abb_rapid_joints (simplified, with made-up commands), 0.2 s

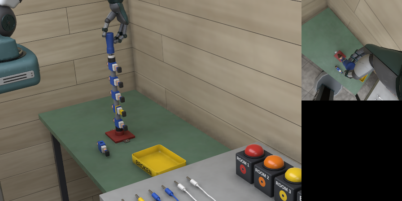R joints -26 43 82 55 26, 542 263 1126, -60 1 -80, 80 -1 -60, 34, tips 15 23 124, 22 71 125, 4 72 126. Torso joints 832. Base. Camera -278 -1469 1600, 46 81 -37, 85 -52 -8
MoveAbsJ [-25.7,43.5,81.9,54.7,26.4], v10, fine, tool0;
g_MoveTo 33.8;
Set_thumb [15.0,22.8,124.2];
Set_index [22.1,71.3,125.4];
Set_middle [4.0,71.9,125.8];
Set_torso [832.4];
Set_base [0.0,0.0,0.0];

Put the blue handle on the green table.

MoveAbsJ [-27.0,44.2,79.3,56.6,3.5], v60, fine, tool0;
g_MoveTo 18.5;
Set_thumb [16.2,37.4,120.9];
Set_index [21.2,60.2,122.7];
Set_middle [4.7,65.0,123.1];
Set_base [-0.1,0.0,0.0];
